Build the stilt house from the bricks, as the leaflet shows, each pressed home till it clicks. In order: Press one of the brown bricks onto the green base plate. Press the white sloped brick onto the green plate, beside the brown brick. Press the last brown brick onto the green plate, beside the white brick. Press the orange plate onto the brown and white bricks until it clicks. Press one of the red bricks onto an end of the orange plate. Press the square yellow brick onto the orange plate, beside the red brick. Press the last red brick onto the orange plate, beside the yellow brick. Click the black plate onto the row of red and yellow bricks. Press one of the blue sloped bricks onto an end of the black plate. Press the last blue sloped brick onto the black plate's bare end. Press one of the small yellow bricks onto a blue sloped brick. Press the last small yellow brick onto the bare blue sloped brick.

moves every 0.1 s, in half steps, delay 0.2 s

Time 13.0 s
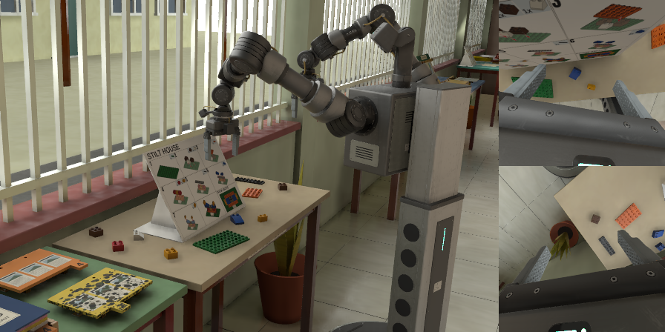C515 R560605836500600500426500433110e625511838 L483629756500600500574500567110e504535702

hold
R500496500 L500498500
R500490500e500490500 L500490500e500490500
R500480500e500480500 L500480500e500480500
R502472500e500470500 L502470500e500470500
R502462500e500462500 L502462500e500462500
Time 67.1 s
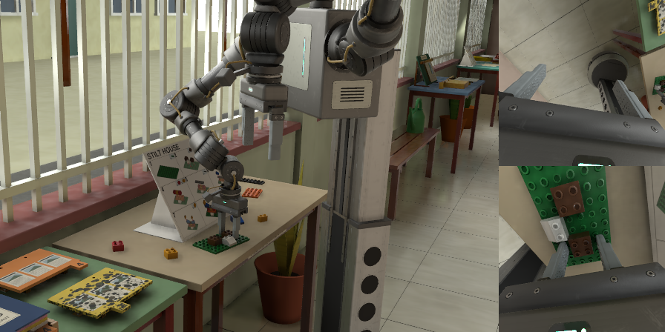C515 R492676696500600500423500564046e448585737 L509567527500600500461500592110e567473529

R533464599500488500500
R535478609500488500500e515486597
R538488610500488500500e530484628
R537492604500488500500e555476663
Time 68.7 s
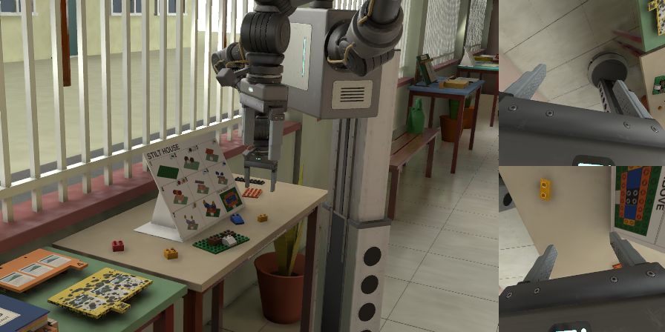C515 R518660770500600500407500538086e485552813 L509567527500600500461500592110e567473529

R485512612500488500500
R478516612500488500500
R475520609500488500500
R478524600502490499500
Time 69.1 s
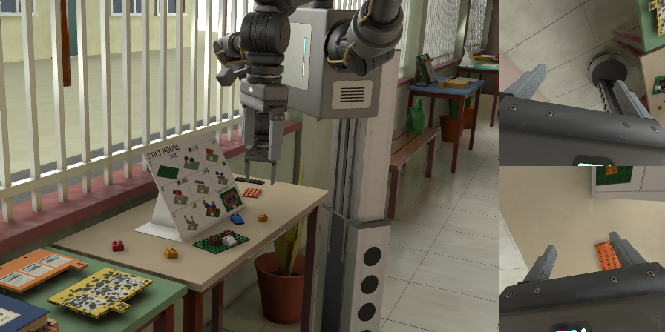C515 R517661793500600500404500529086e486540816 L509568527500600500461500592110e567474529

R482530583502494499500
R488532556
R493532531
R496522512
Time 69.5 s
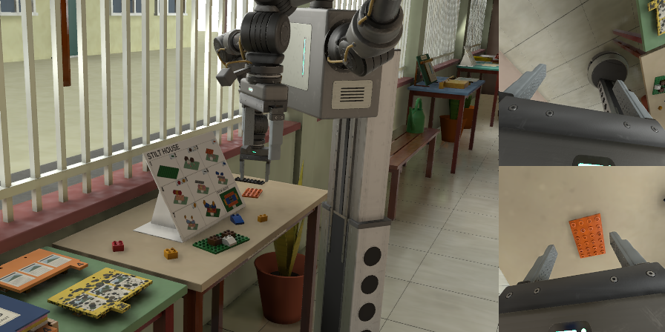C515 R513666814500600500402500522086e486539817 L509567527500600500461500592110e567473529

hold
hold
hold
hold
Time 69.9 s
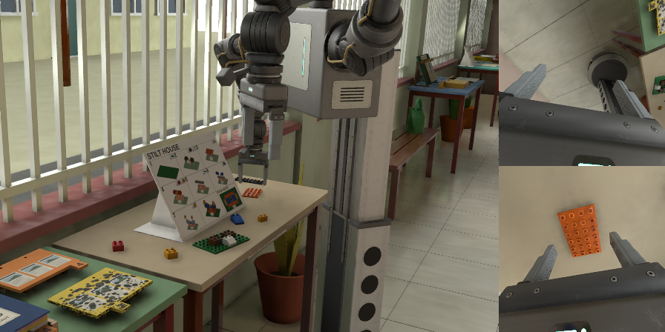C515 R512671818500600500402500522086e486543816 L509567527500600500461500592110e567473529

R500518500
R501534502e498536490
R500542500e499544487
R500538500e502540488
R502530499
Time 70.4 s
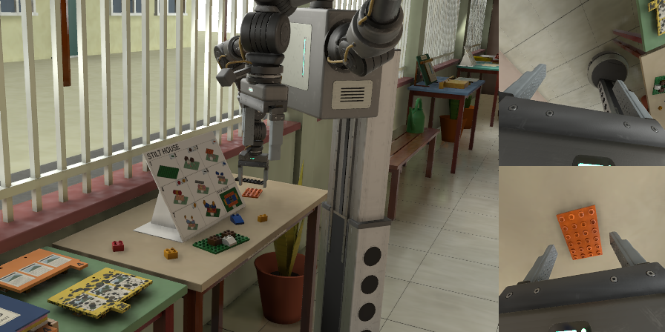C515 R512674818500600500402500522086e486547815 L509568527500600500461500592110e567474529

R502518499
hold
hold
R500500500500500500460
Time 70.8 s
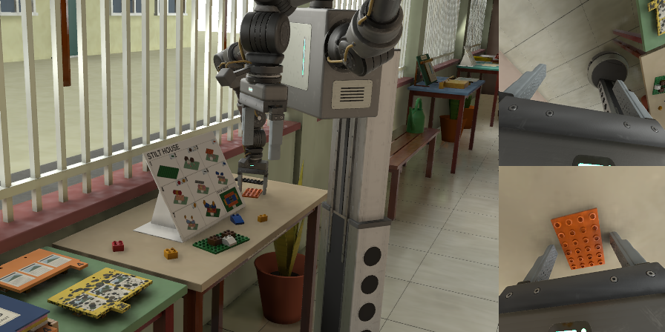C515 R512680818500600500402500522086e487553813 L509567527500600500461500592110e567473529

R500500500500500500460
R500500500500500500460
R500500500500500500460
R500500500500500500460
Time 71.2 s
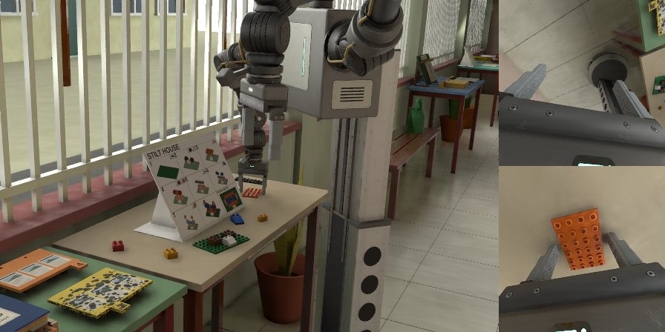C515 R512681818500600500402500522066e487553813 L509567527500600500461500592110e567473529

R500500500500500500490
R500500500500500500490
R500500500500500500490
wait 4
R501476497
R503450490500502500500
R506432465500506500500
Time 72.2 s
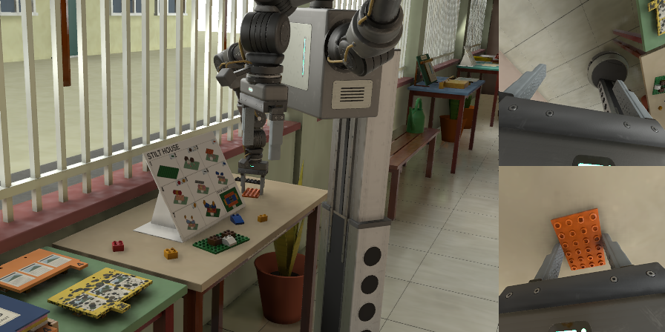C515 R512681818500600500402500522062e487553813 L509567527500600500461500592110e567473529

R511430435500510500500
R514442412500512500500
R514458402498512501500
R514470395498512501500
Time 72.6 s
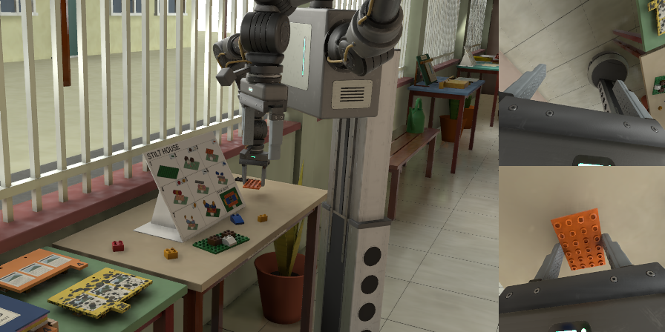C515 R513668811500600501403500526062e486542816 L509567527500600500461500592110e566473529

R513478393500510500500
R505484390500510500500
R496488389500510500500
R486492391498512501500
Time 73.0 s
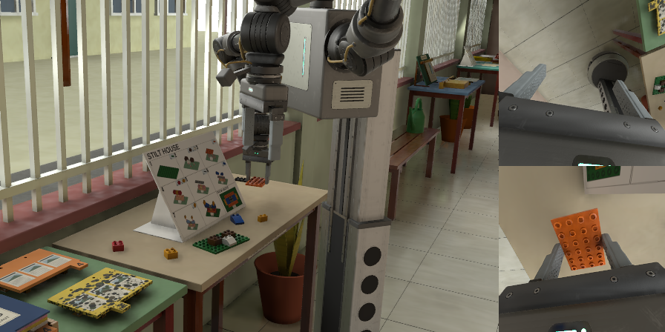C515 R516661790500600500406500534062e485541816 L509568527500600500461500592110e566473529

R475498394498512501500
R466504395500510500500e469556467
R462506395499510498500
R463506396499512498500
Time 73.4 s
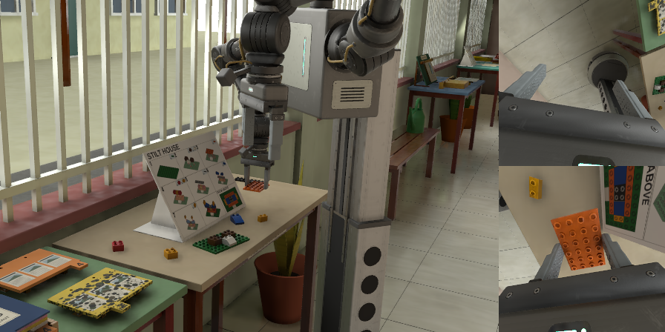C515 R513660765500600500409500542062e482553811 L509567527500600500461500592110e566473529

R466506399500512500500
R470506404502510499500
R470506409502510499500e394570364
R467506412502510499500e388562334
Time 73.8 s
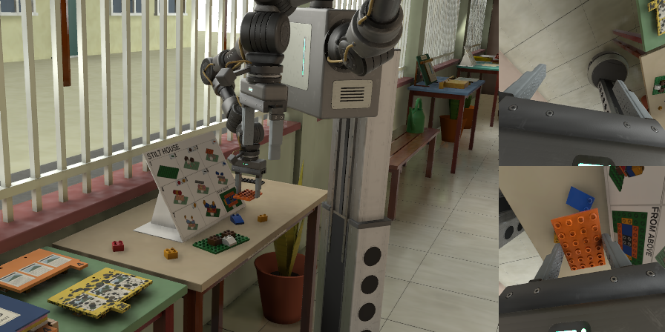C515 R506661745500600499413500548062e473563802 L509567527500600500461500592110e566473529

R466508410502510499500e400548316
R465508406504510500500e417538316
R466510404504510500500e444522333
R469512401502512499500e464510357
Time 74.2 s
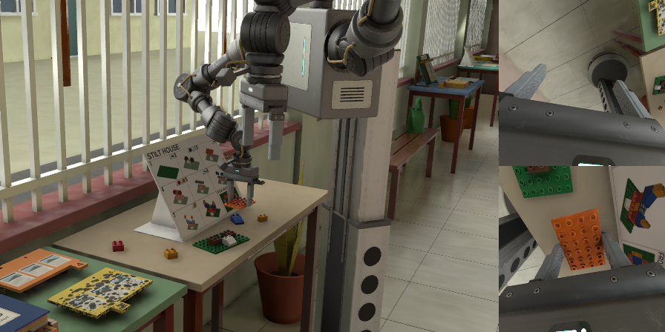C515 R499662726500600498416501554062e452576771 L509568527500600500461500592110e567474529

R470516398502512499500e477506384
R470518404500510500500e489506409
R474522420500508500500
R482524440
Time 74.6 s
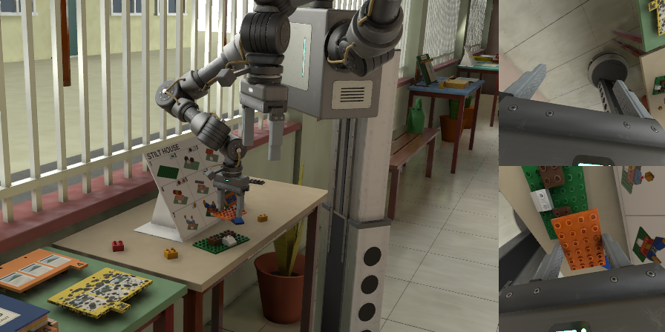C515 R492664704500600500421500561062e444579741 L509568527500600500461500592110e566473529

R488524460
R494520481
R499514492
hold
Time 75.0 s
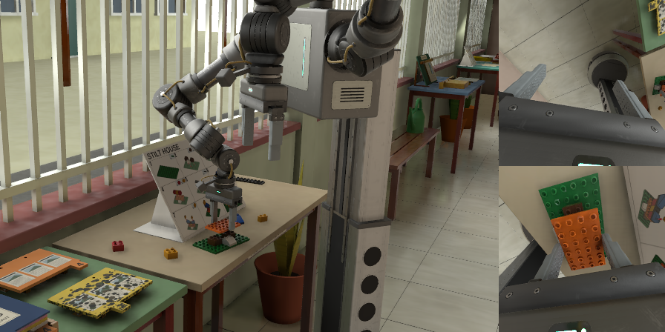C515 R487669691500600500423500564062e444580731 L509568527500600500461500592110e567474529

R500502500
hold
hold
hold
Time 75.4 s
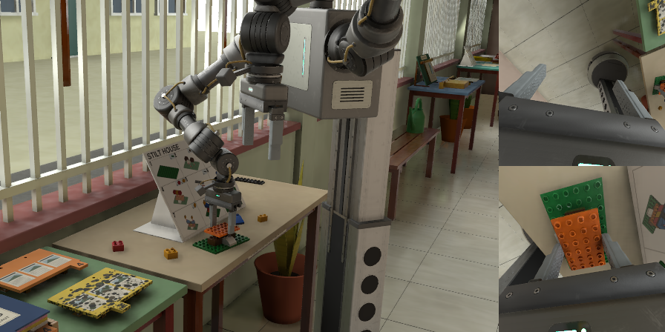C515 R487671690500600500423500563062e444581731 L509567527500600500461500592110e567474529

R500506500500502500500
R500512500
R500512500
R500508500
R500506500
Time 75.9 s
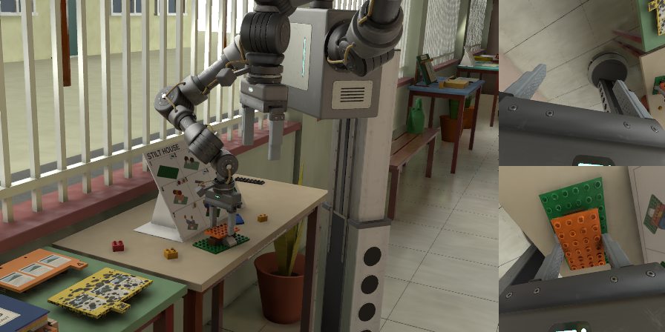C515 R487672690500600500423500564062e445582731 L509568527500600500461500592110e567474529

R500506500
R500510500
R500514500
R500512500
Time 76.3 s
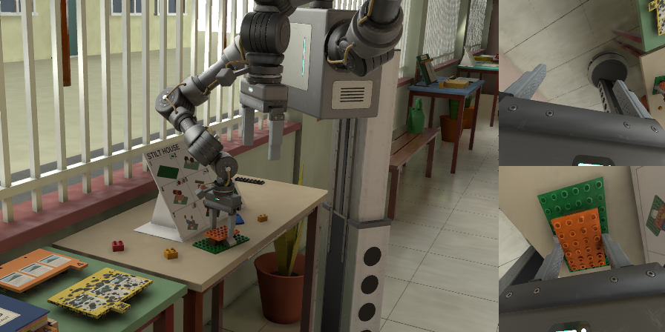C515 R487674690500600500423500564062e446582732 L509567527500600500461500592110e567473529

R500508500
hold
hold
hold
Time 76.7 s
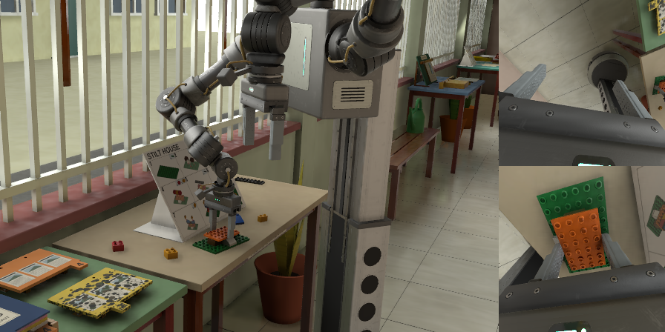C515 R487674690500600500423500564062e446583732 L509568527500600500461500592110e567474529

R500506500500500500514
hold
hold
hold
R500496500
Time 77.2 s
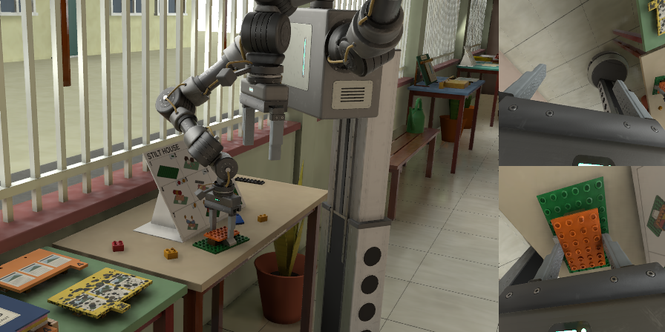C515 R487675690500600500423500564076e446583732 L509568527500600500461500592110e567474529

R501482502
R501468502
R500474500
hold
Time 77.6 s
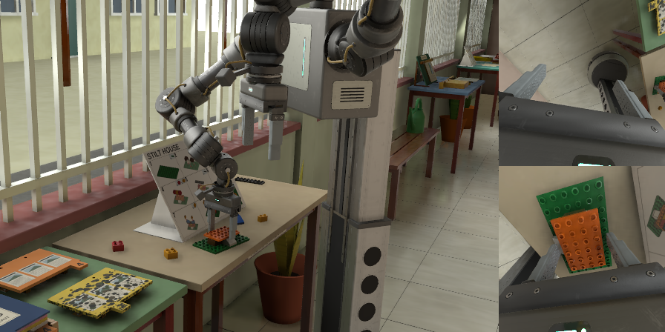C515 R487672690500600500423500564076e445582731 L509567527500600500461500592110e567473529

hold
R500500500500500500460
R500500500500500500460
R500500500500500500460
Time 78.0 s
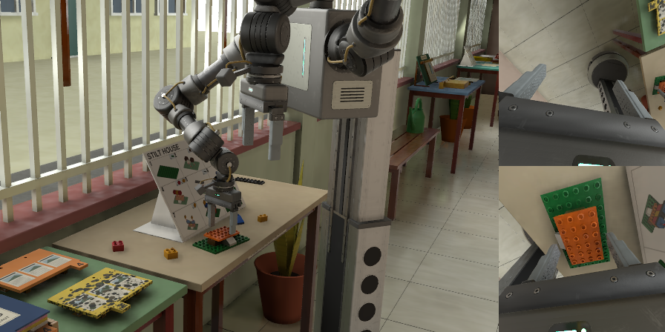C515 R487670690500600500423500564076e444581731 L509568527500600500461500592110e567474529

R500500500500500500460
R500500500500500500460
R501500502500500500465
hold
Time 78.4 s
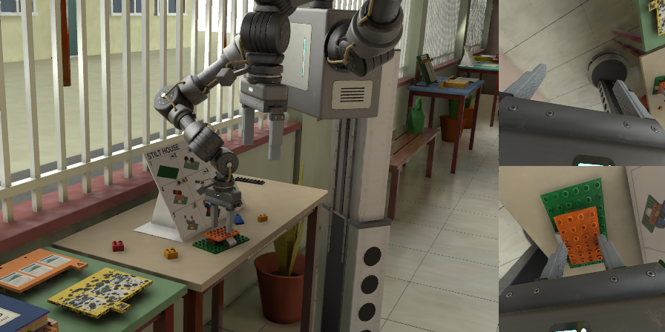C515 R487670690500600500423500564043e444581731 L509567527500600500461500592110e567474529

hold
R500500500
R500504500
R500510500
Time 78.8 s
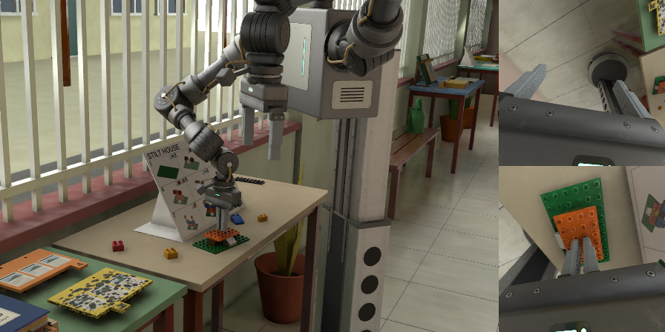C515 R487670690500600500423500564007e444581731 L509567527500600500461500592110e567474529

R500516500
R500522500
R500526500
R498534501
